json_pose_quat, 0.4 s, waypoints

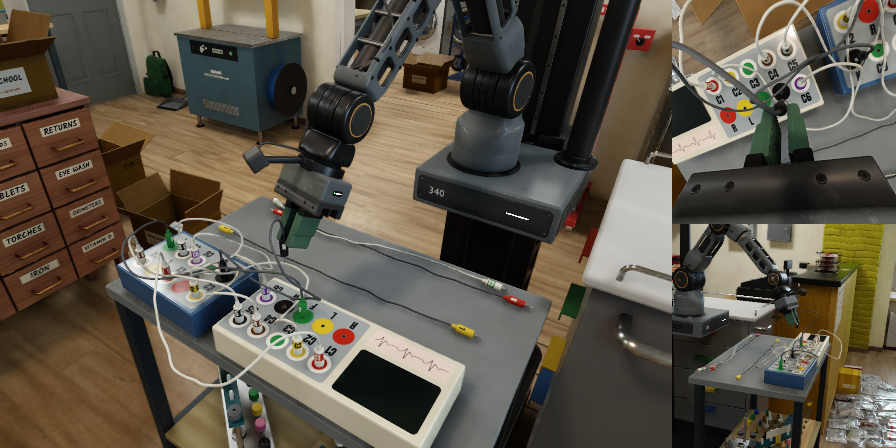R 593 -90 1004, 46 -10 -88, -21 -98 0, 11. Base. Camera 1004 283 1372, -69 -50 -53, -59 81 1
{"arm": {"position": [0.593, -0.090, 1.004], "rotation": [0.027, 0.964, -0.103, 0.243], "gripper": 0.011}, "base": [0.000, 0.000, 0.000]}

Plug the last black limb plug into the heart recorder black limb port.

{"arm": {"position": [0.589, -0.087, 0.944], "rotation": [0.032, 0.964, -0.116, 0.239], "gripper": 0.007}}
